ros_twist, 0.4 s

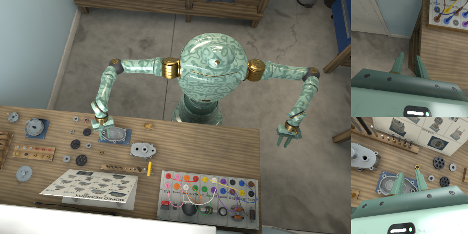R 469 -602 157, 55 -3 -83, 37 -89 28, 30. L 485 403 154, 56 -10 -82, -18 -98 -1, 30. Base. Camera 814 -197 1477, -34 0 -94, -3 100 1

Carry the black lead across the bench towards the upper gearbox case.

right_twist: {linear: {x: 0.000, y: 0.000, z: 0.000}, angular: {x: 0.00, y: 0.00, z: 0.00}}
right_gripper: {position: 0.030}
left_twist: {linear: {x: 0.000, y: 0.000, z: 0.000}, angular: {x: 0.00, y: 0.00, z: 0.00}}
left_gripper: {position: 0.030}
cmd_vel: {linear: {x: -0.057, y: -0.095}, angular: {z: 0.103}}
